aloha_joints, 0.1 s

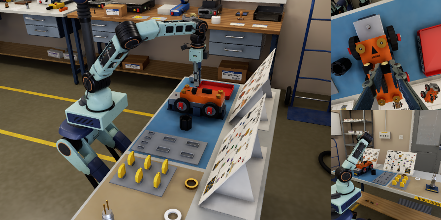R joints 22 41 75 87 -40 82 -125, 488 217 165, 1 0 -100, 0 100 0, 21. Torso joints 245. Base. Camera 883 -1155 848, -33 79 -51, 93 37 -3
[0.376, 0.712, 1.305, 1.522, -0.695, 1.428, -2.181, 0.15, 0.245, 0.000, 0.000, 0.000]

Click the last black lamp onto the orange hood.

[0.360, 0.725, 1.289, 1.533, -0.704, 1.415, -2.169, 0.00, 0.245, 0.000, 0.000, 0.000]
